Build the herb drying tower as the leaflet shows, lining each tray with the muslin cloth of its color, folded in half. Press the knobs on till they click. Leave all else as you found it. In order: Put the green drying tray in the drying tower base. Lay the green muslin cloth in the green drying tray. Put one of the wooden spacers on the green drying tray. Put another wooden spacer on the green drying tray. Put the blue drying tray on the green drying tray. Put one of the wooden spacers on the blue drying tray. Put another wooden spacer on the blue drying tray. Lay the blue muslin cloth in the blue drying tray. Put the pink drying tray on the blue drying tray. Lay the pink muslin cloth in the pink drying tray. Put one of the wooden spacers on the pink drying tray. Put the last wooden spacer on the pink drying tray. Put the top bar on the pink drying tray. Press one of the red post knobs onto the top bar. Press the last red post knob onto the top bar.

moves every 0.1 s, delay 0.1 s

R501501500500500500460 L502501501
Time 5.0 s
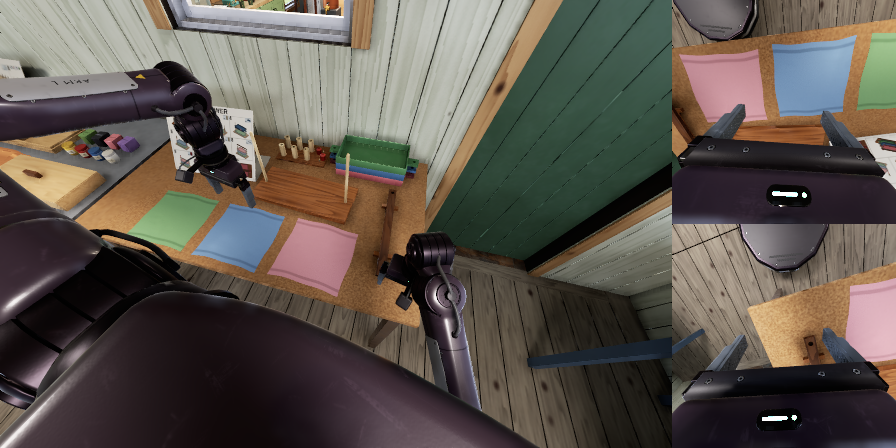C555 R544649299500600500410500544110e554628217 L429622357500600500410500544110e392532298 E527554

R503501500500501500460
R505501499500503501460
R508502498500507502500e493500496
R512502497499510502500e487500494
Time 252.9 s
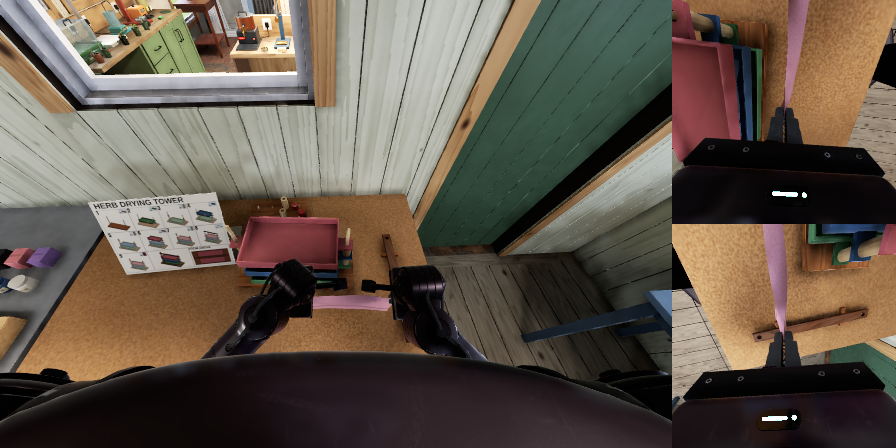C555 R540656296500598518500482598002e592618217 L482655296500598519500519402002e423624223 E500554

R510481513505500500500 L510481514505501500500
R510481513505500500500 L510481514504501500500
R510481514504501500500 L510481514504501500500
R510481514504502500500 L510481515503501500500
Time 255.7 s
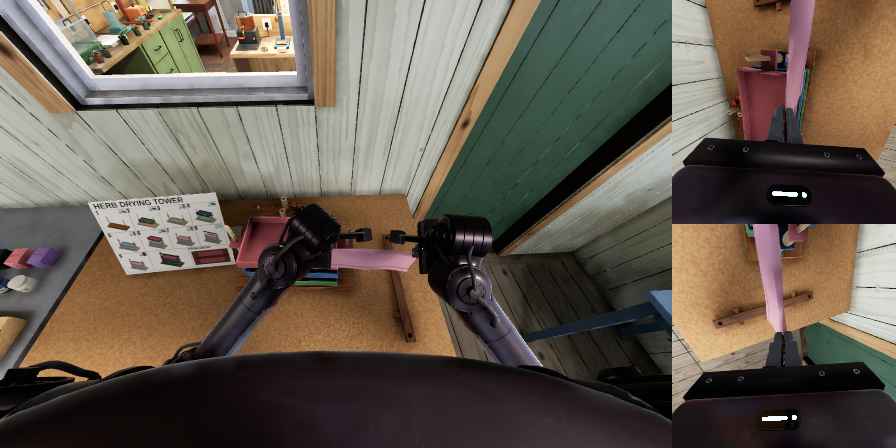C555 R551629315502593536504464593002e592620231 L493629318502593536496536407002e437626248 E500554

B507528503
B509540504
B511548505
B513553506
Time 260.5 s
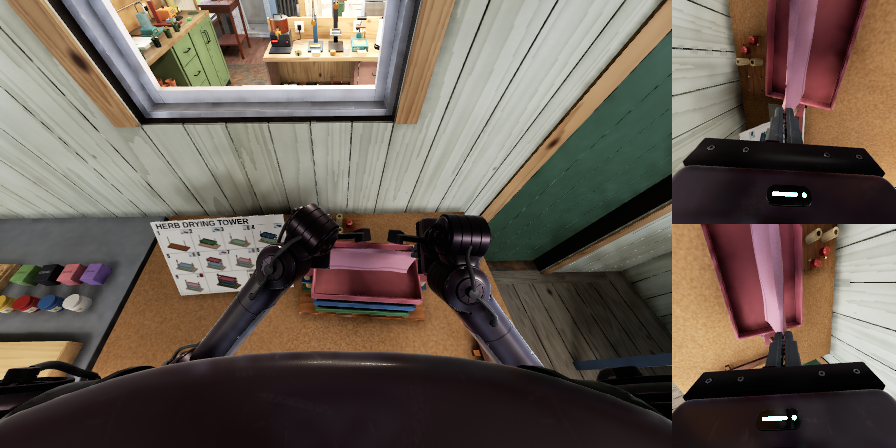C555 R550629315501593536504464593002e590620232 L492629318502593536496536407002e434626247 E500554

hold
hold
hold
hold
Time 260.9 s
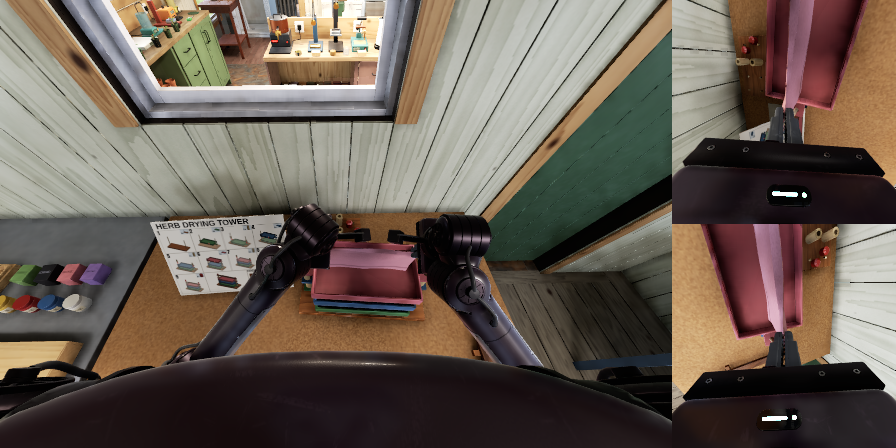C555 R550629315501593536504464593002e590620232 L492629318502593536496536407002e434626247 E500554

hold
hold
R499499500
R500499502 L500500502
R500499506 L500500506
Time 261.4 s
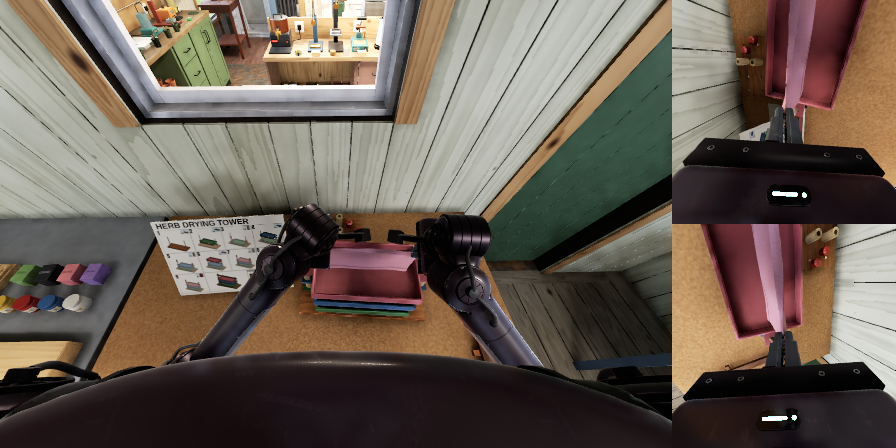C555 R550629315501593536504464593002e590620232 L492629318502593536496536407002e434626247 E500554

R501499511 L501499512
R502499516 L502499517
R503499521 L503499522
R503499525 L503499525500500500500
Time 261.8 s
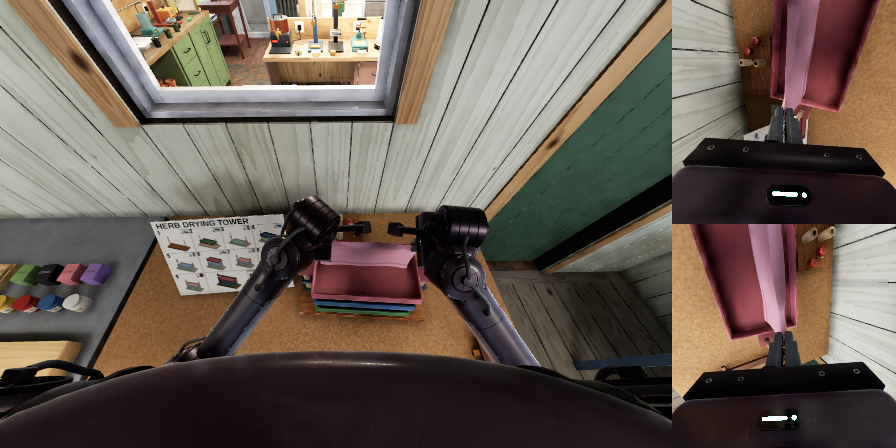C555 R550629319501594535504465593002e587621236 L492629322502593536496536407002e437626250 E500554

R503499526500500500500 L503499526
R504499525 L504499525500501500500
R503499525500501500500 L504499525
R503499524 L503499525500500500500
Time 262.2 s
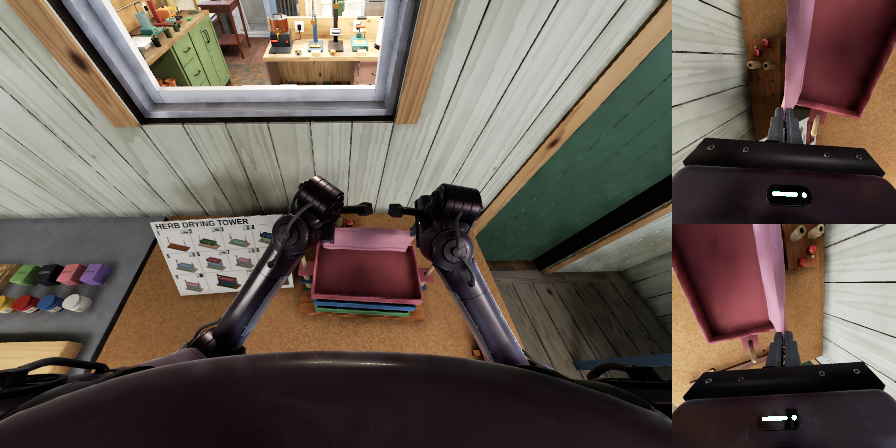C556 R552629332501594535504465594002e580623244 L494629335502594535495535406002e443624256 E500554

R503498521 L503499522
R502499518500500500500 L502499518
R501499512 L501499513500500500500
R500498507 L500499507
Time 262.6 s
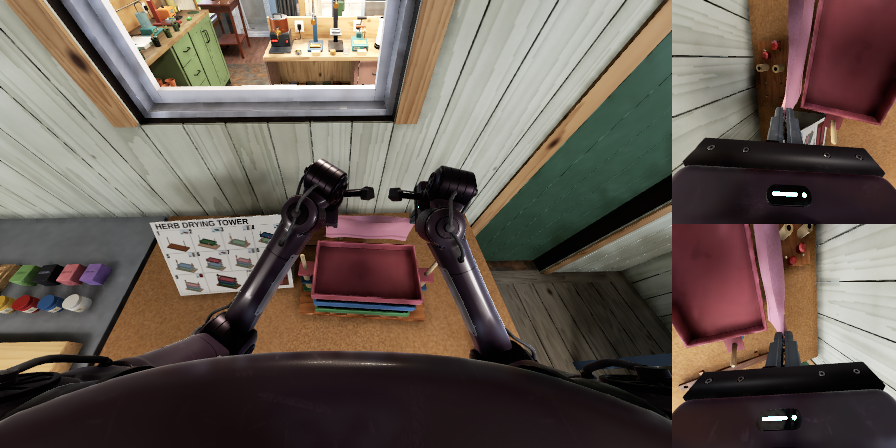C556 R554629342501594534505466594002e575623252 L496629345501594534495534406002e448622262 E500554

R500498503 L500499502
hold
hold
hold
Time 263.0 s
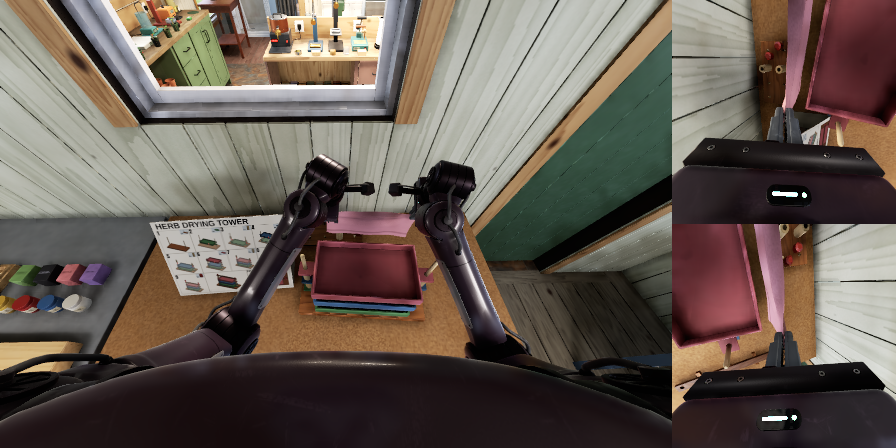C556 R554629344501594534505466594002e574623254 L496629347501594534495534406002e449621264 E500554

hold
hold
L498499499
R497499498 L497499499
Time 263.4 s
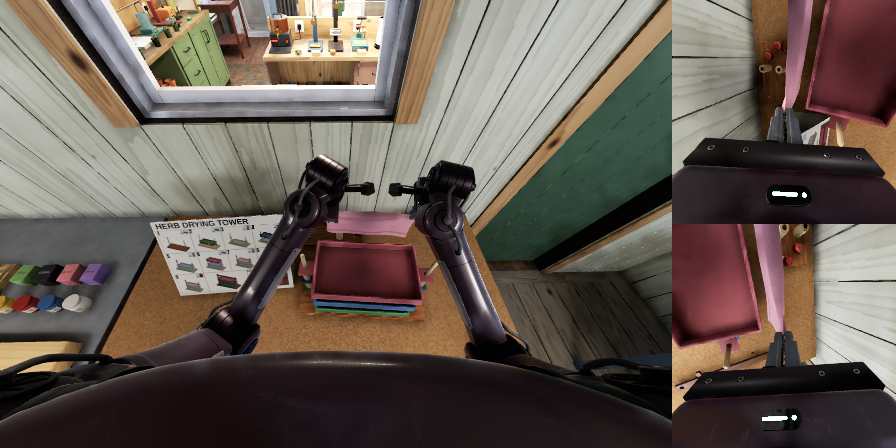C556 R554629345501594534505466594002e574623254 L496629348501594534495534406002e449621264 E500554

R497498498 L497499499
hold
R499499499
hold
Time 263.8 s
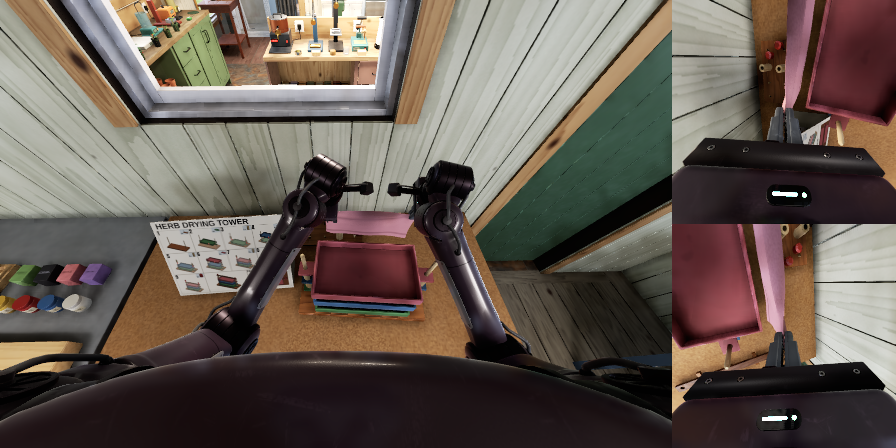C556 R553629344501594534505465594002e574623254 L496629348501594534495534406002e449621264 E500554

hold
hold
hold
hold
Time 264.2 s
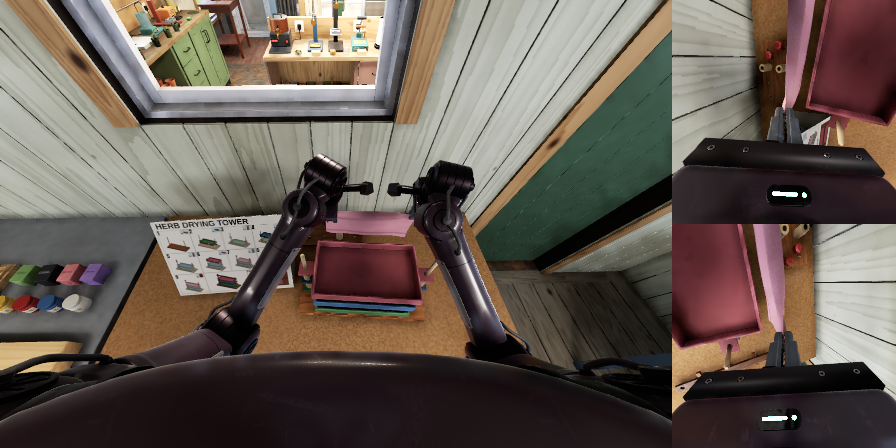C556 R553629344501594534505465594002e574623254 L496629348501594534495534406002e449621264 E500554

hold
hold
hold
R499501499 L499501499
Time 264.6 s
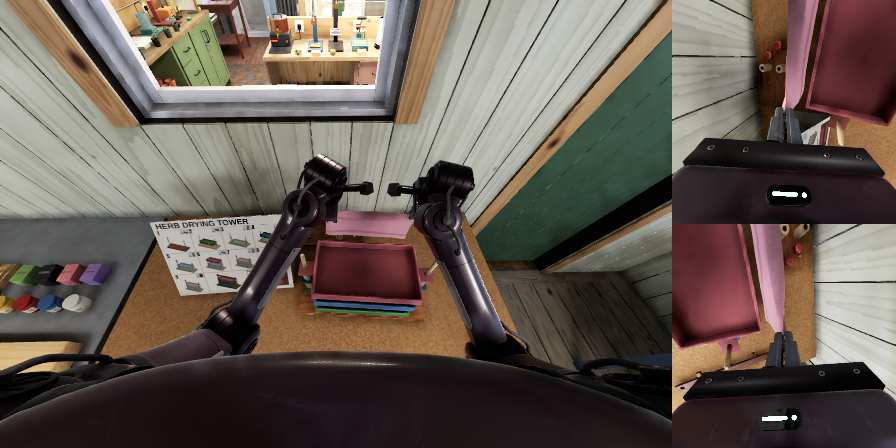C556 R553629344501594534505465594002e574623254 L496629348501594534495534406002e449621264 E500554

R499503499 L499503499
R499505499 L499506498
R499507498 L499508498500500499500
R499509497499500499500 L499509497
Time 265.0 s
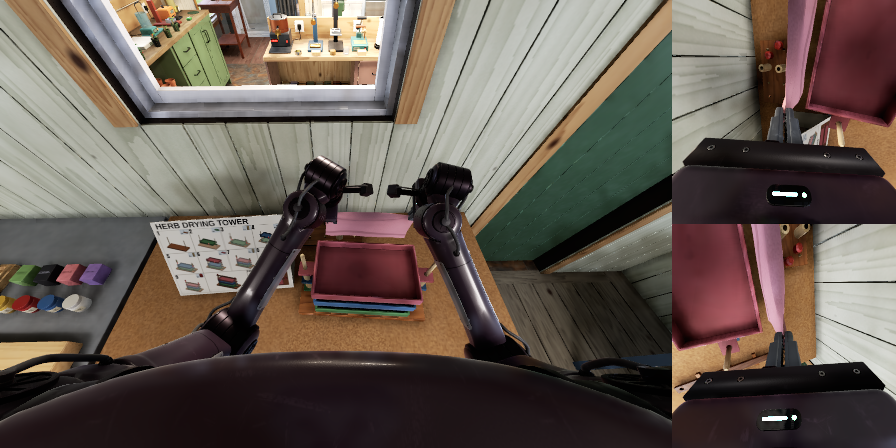C556 R553630345501594535505465594002e574623253 L495630348501594534495534406002e448621263 E500554

R499510495 L499510494
R499510493 L499510492
R499509491 L498509491499500500500
R499509489 L498509489
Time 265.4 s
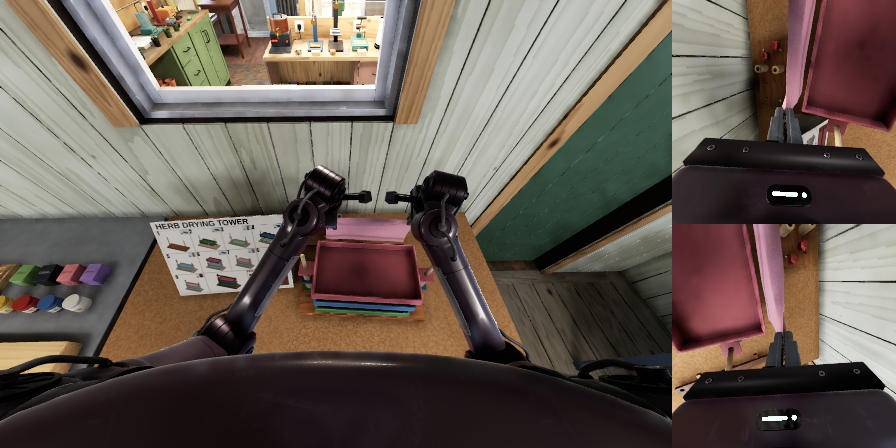C556 R553635343502594534505466594002e574624250 L495635346502594534495534406002e447623260 E500554

R499509489499500500500 L499508489
R499509489 L499509489499500500500
R499508490499500500500 L499509490
R499508490 L499509490
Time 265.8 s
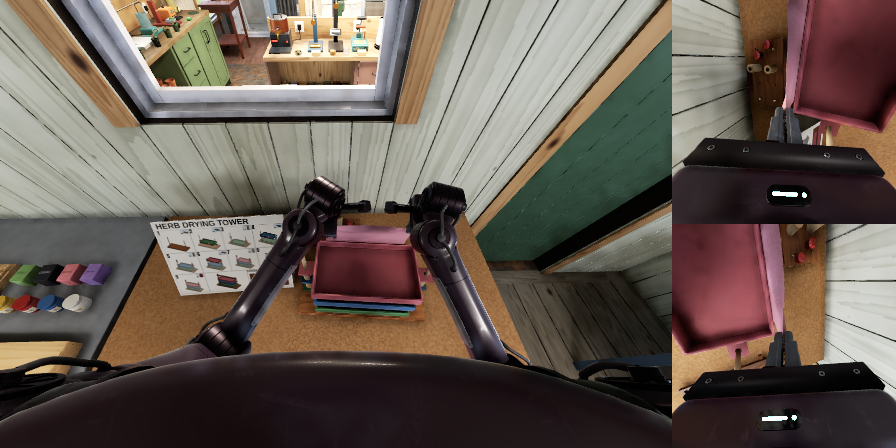C555 R553639339502594533505467594002e574625245 L495639342502595533495533406002e445624257 E500554

R498509489 L498509489499501500500
R498509488499500500500 L498508489
R499508489 L499508489
R499508490 L499509489
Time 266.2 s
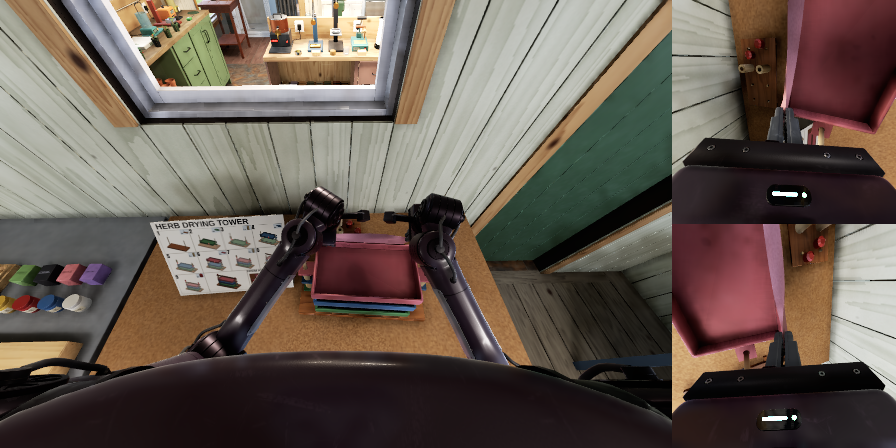C556 R553644334502595531505469595002e574626240 L495643338502595531494531405002e443625253 E500554

R499509489499500500500 L498509489499499500500
R499509489 L499509489
R499509489 L499509490499500500500
R498508489499500500500 L498509489
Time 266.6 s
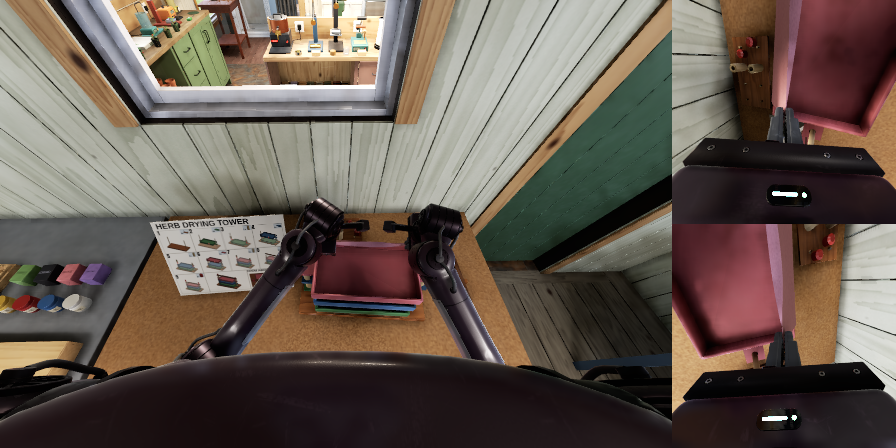C555 R553648330502595530505470595002e574626235 L495648333502595530495531405002e440626250 E500554

R498508489 L499508489
R499509490 L499508489499500500500
R499509489 L499509489
R499509489499500500500 L499509489
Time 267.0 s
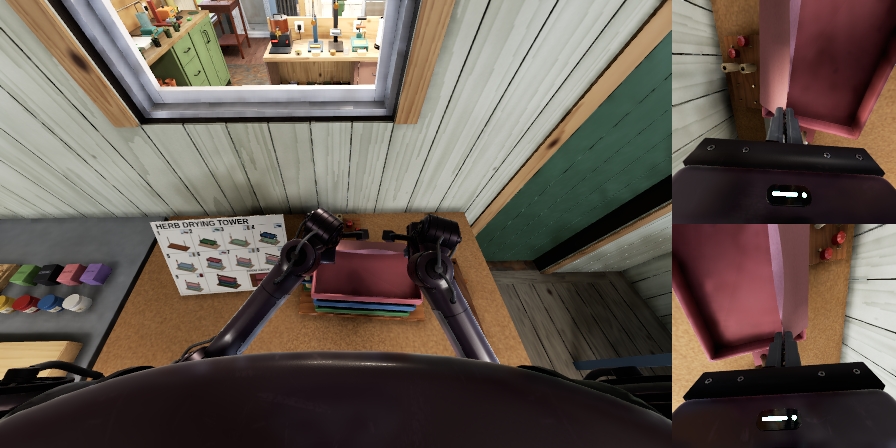C555 R553652326502596529505470595002e573626230 L495652329502596529495529405002e438626247 E500554

R499509489 L499509490
R499509489499500500500 L499509490499500500500
R499508490 L499509489
R499508489 L499508489499500500500
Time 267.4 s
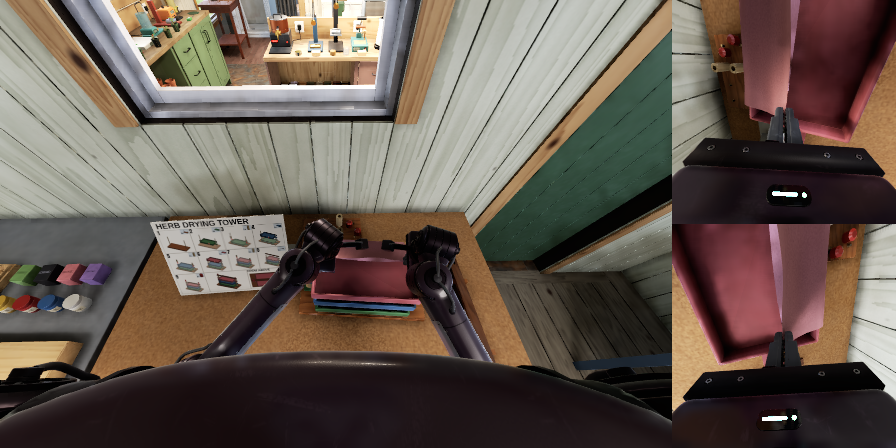C555 R552656322502596528505472596002e572626225 L494656325502596528495528404002e435627244 E500554

R499508489499500500500 L498508489
R499509489 L498509489
R499509490 L499509490499500500500
R499509490499501500500 L499509490
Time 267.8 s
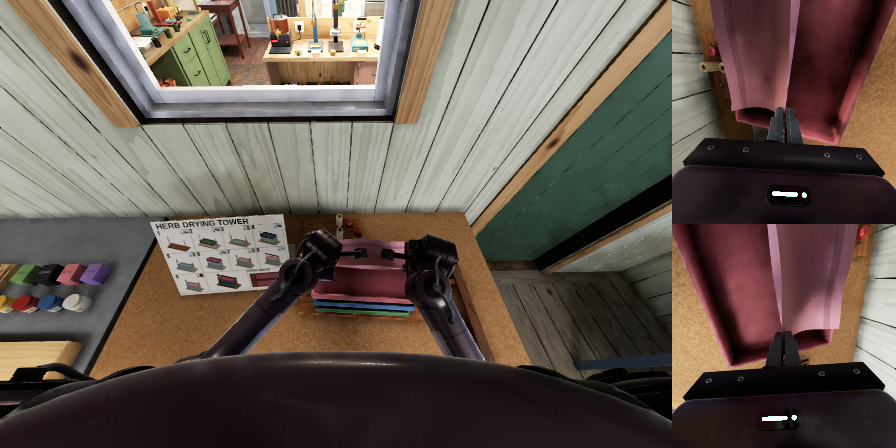C555 R552660317501596527505473596002e571625220 L494660320502596527495527404002e433627241 E500554

R499509489 L499509489
R499508488 L499508489
R499506488 L499507488499500500500
R499506488 L499506487
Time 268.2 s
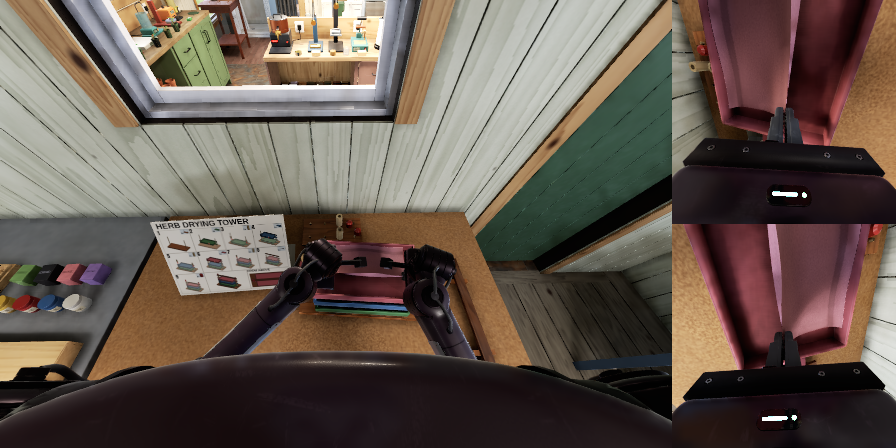C555 R552664313502597526506474596002e569624215 L494664316502596526495526404002e430627238 E500554

R499506488 L499505488500500500500
R499504489 L499504489
R499503490 L499504490
R499502493 L499503493
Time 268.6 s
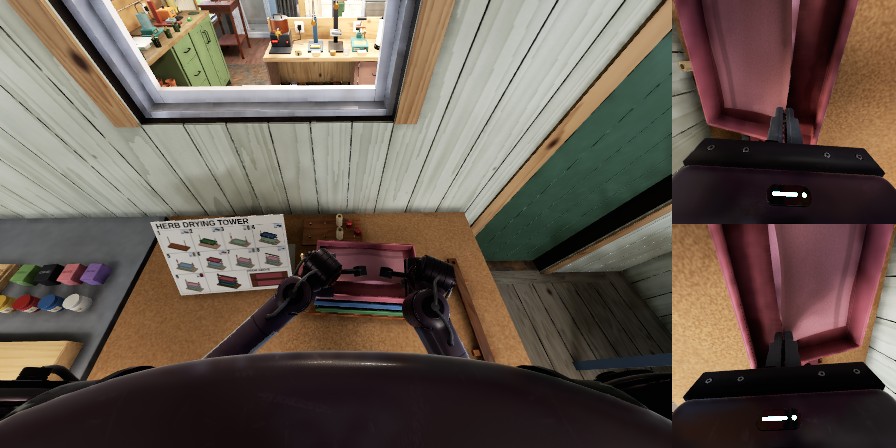C555 R552667309502597526506474596002e567623210 L494667312502597526495526404002e427626236 E500554

R500501495 L500501496
R500501497 L500500497
hold
hold
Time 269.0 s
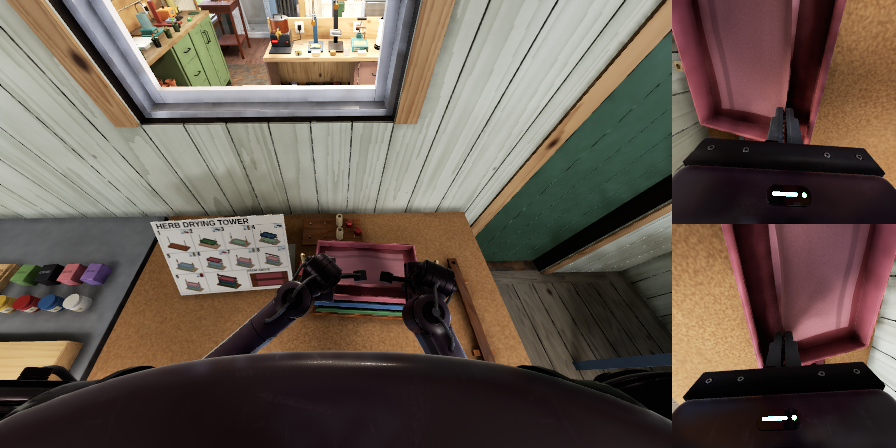C555 R552668307502596526506474596002e566622207 L494668310502597526495526404002e426626236 E500554

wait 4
L501499499
hold
hold
L499500499
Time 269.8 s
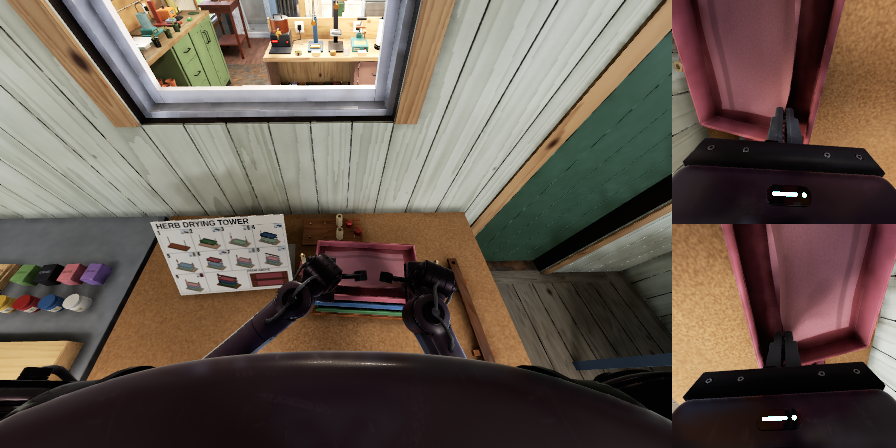C555 R552668306502597526506474596002e566622207 L494668309502597526495526403002e426626236 E500554

R500499499500499500514 L499500499500500500514
hold
hold
hold
hold
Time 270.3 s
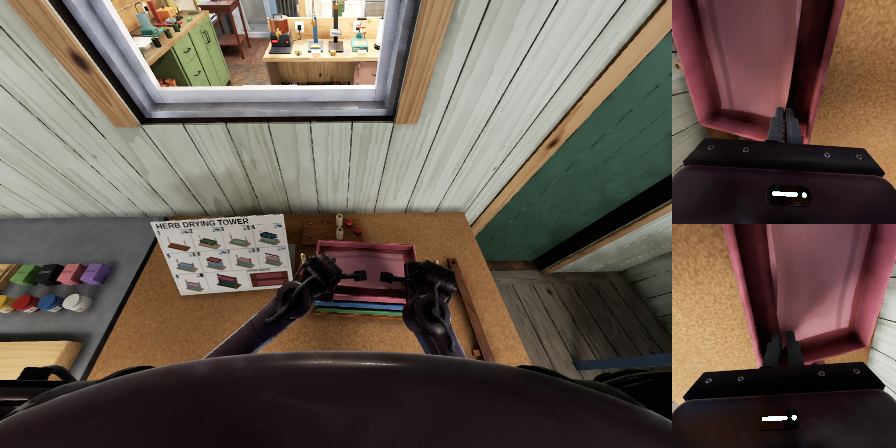C555 R552668306501597526505474596015e566622207 L494668309502597526495526403002e426626236 E500554

hold
hold
hold
R499496498 L500496498
R499493497 L500492497
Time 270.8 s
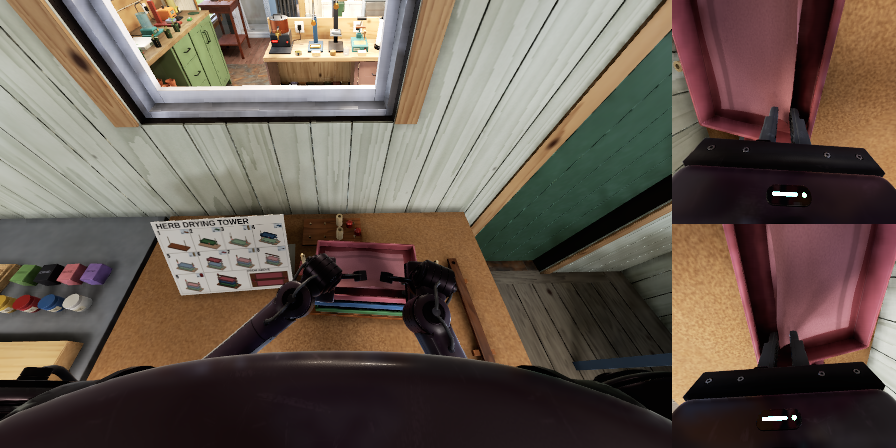C555 R552668306501597526505474596016e566622207 L494668309502597526495526403016e426626236 E500554

R499489496 L500486496501500500500
R500484495500501500500 L499482494e500500499
R499479493 L498478492
R499477492 L498475490
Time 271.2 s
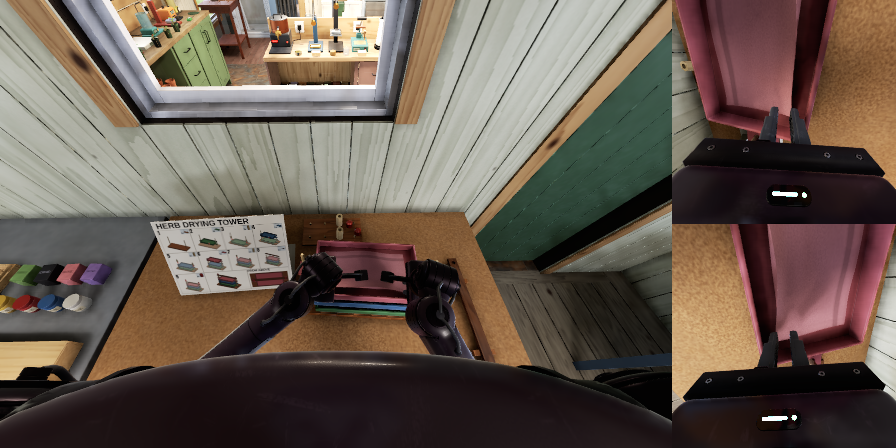C555 R551663305502597526505474596016e573621208 L494662308502596526495526404016e425626236 E500554

R499479492 L494478488499500500500
R498481494500499500500 L488484487
R497486499500496499500 L481491487498499500500
R495491504500493498500 L475497487497498500500
